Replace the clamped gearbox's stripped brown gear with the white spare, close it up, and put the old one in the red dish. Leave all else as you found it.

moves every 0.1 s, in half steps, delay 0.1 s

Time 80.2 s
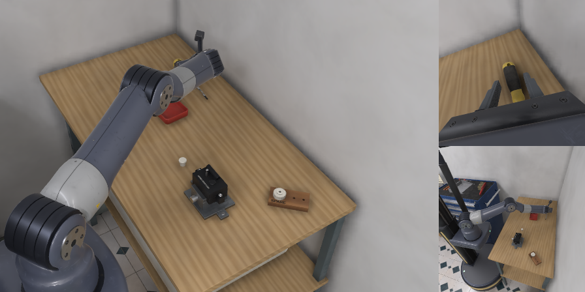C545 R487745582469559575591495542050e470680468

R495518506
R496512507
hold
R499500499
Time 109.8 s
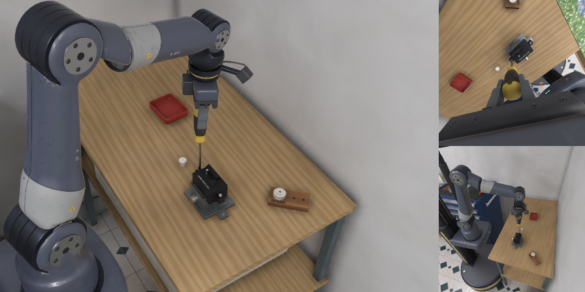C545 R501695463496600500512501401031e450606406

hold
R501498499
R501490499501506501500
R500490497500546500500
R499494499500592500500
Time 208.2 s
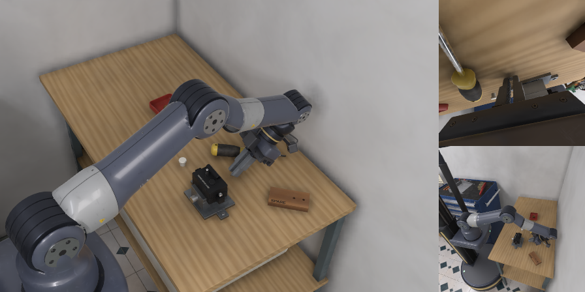C545 R522749473439574472541500409008e499667442

R493470496496514483500
R483466495491526471500
R476464494488536460500
R470464492488542454500
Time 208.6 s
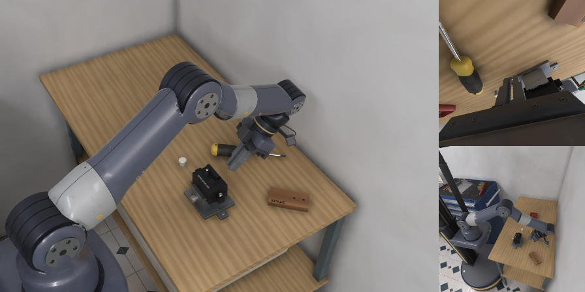C545 R519742473448582477527490404008e495656440

R467466489486544453500
R467468489486544453500
R467472489486542453500
R467474489486542453500
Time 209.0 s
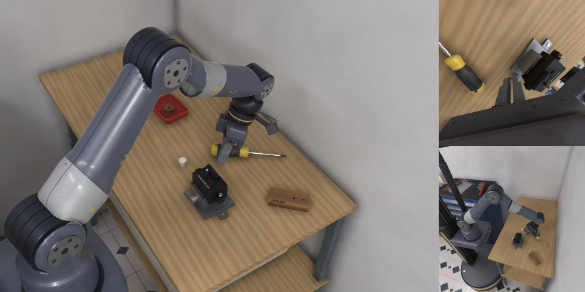C545 R513735471473594481489477403008e481634434

R467476489486542453500
R467478489485542454500
R468480487485542454500
R471484487486542455500
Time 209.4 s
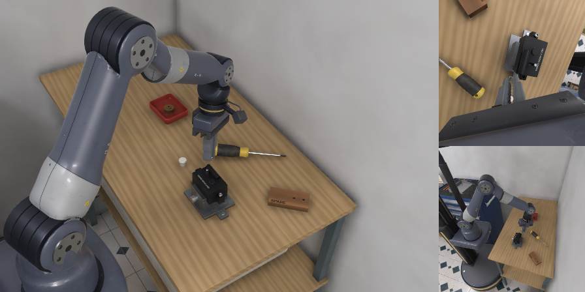C545 R505731469500597474452478415008e466623431

R473488489488540457500
R475494488486540455500
R477500490488540457500
R485510492491530468500
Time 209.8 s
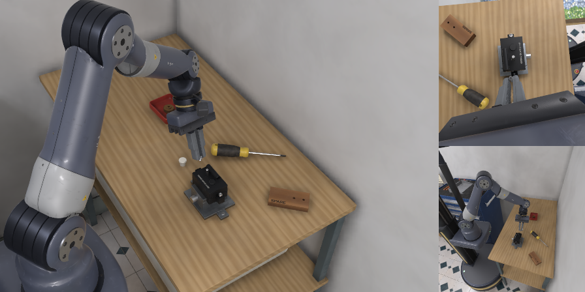C545 R499729467524589460422494438008e456620434

R494516495495520479500
R500520497495510490500
R499518499
R500510497500500500500
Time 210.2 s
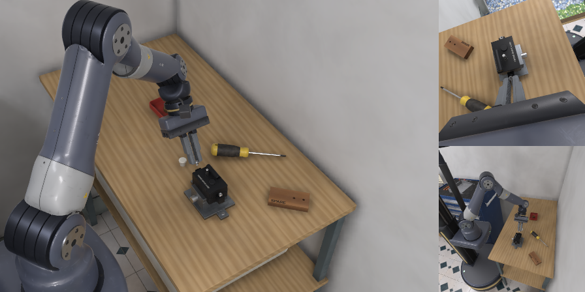C545 R498733467529585455416500446008e455623438

hold
hold
hold
R504500496
R507502493
